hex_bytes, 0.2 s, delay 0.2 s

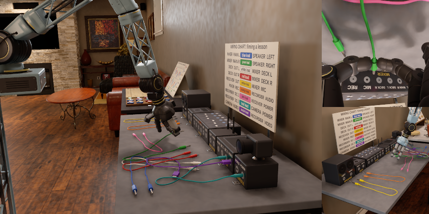R 46 410 1373, 34 90 28, -44 -11 89, 7, tips 0 -18 158, 30 98 176, 0 12 161, -30 99 175. Camera 469, -1 20 98, 100 3 0

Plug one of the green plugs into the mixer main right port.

7089808398787DD8A2FFF8008337DA8007DD8168007B37B38007CF80E
